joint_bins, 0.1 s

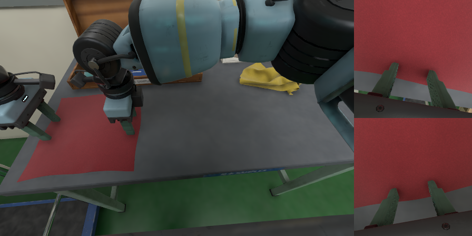R joints 140 -4 -102 81 -74 78 -8, 480 105 17, 1 3 -100, 100 2 1, 51. L joints 144 65 -108 114 -82 85 -42, 477 324 18, 0 -3 -100, -100 0 0, 50. Torso joints 263. Base. Head -4 53. Camera 231 -5 355, 60 -4 -80, -7 -100 0

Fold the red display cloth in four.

127 128 128 128 128 128 128 119 127 128 128 128 127 127 128 116 128 128 128 128 128 128
